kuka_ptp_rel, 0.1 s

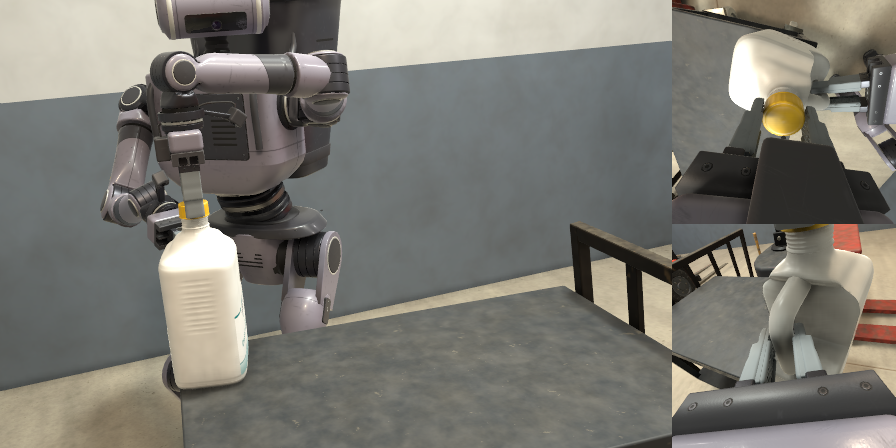R joints 43 -12 -51 71 -137 36 -16, 507 231 180, 40 86 -30, 91 -42 0, 24. L joints 107 31 -100 61 -77 96 159, 565 266 280, 1 1 -100, -77 -64 -1, 46. Torso joints 338. Camera 1406 915 536, -87 -41 -28, -41 91 -7

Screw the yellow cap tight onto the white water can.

R: GRIP(0.0)
L: GRIP(36.4)
